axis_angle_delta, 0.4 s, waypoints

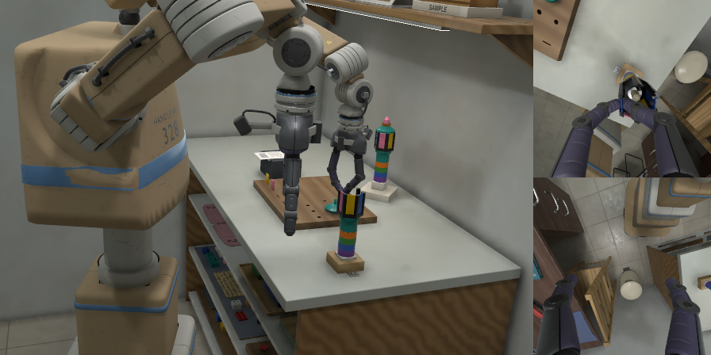R 313 -266 353, 0 0 -100, 0 100 0, 126, tips 0 -74 146, 0 74 147. L 468 237 199, -1 0 -100, 76 -65 -1, 0, tips 0 8 145, 0 -8 146. Base. Camera 269 -1119 701, 1 94 -34, 100 1 5

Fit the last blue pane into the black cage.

right position: 0.0 0.0 0.0
left position: 0.0 0.0 -0.1; gripper: 0.8; thumb: 0.0 0.5 0.0; index: 0.0 -0.4 0.0
base: 0.0 0.0 0.0
